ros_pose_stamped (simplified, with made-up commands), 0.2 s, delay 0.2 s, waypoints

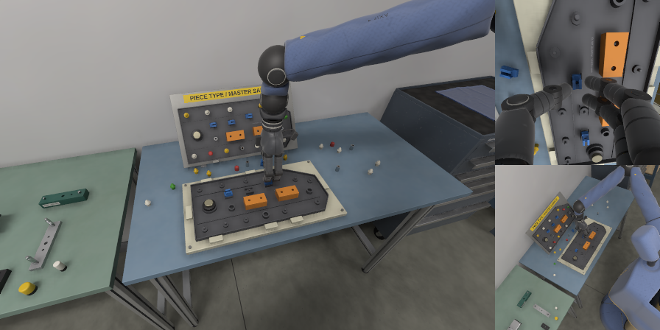R 662 -94 63, -9 0 -100, -99 -13 9, 17, tips 0 -20 176, 15 20 178, -15 18 177. Head -2 43. Camera 140 -7 595, 73 -2 -68, -3 -100 0
pose: {position: {x: 0.6623, y: -0.0938, z: 0.0627}, orientation: {x: 0.751, y: -0.659, z: -0.033, w: 0.031}}
gripper: {position: 0.0171}
thumb: {thumb_x: 0.0000, thumb_y: -0.0205, thumb_z: 0.1758}
index: {index_x: 0.0152, index_y: 0.0200, index_z: 0.1780}
middle: {middle_x: -0.0152, middle_y: 0.0183, middle_z: 0.1769}
head: {pan: -0.026, tilt: 0.750}

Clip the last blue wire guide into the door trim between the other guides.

pose: {position: {x: 0.6857, y: -0.0913, z: 0.0714}, orientation: {x: 0.833, y: -0.552, z: -0.023, w: 0.029}}
gripper: {position: 0.0225}
thumb: {thumb_x: 0.0000, thumb_y: -0.0237, thumb_z: 0.1763}
index: {index_x: 0.0152, index_y: 0.0218, index_z: 0.1780}
middle: {middle_x: -0.0152, middle_y: 0.0217, middle_z: 0.1781}
